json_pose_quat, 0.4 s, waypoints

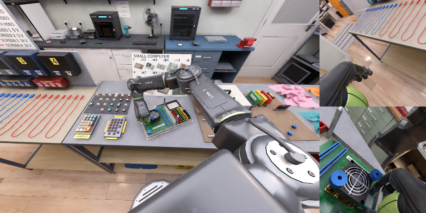R 459 -135 35, -1 7 -100, -100 6 1, 13, tips 18 28 124, 18 68 125, 6 45 63, -10 43 56, -22 42 51. L 349 470 219, 0 0 -100, -82 -57 1, 96, tips 15 12 123, 21 -106 124, 4 -106 125, -13 -107 122, -28 -104 102. Base. Head -28 48. Camera 92 -35 572, 59 -32 -74, -47 -88 0
{"right": {"position": [0.459, -0.135, 0.035], "rotation": [0.020, -0.687, 0.726, 0.028], "gripper": 0.013, "thumb": [0.018, 0.028, 0.124], "index": [0.018, 0.068, 0.125], "middle": [0.006, 0.045, 0.063], "ring": [-0.010, 0.043, 0.056], "little": [-0.022, 0.042, 0.051]}, "left": {"position": [0.349, 0.470, 0.219], "rotation": [0.003, 0.885, -0.465, -0.001], "gripper": 0.096, "thumb": [0.015, 0.012, 0.123], "index": [0.021, -0.106, 0.124], "middle": [0.004, -0.106, 0.125], "ring": [-0.013, -0.107, 0.122], "little": [-0.028, -0.104, 0.102]}, "base": [0.000, 0.000, 0.000], "head": [-0.490, 0.837]}

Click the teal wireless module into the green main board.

{"right": {"position": [0.458, -0.134, 0.033], "rotation": [0.020, -0.687, 0.725, 0.028], "gripper": 0.027, "thumb": [0.016, 0.018, 0.124], "index": [0.017, 0.076, 0.126], "middle": [0.006, 0.045, 0.068], "ring": [-0.010, 0.042, 0.059], "little": [-0.021, 0.040, 0.054]}, "left": {"rotation": [0.002, 0.885, -0.465, -0.001]}}
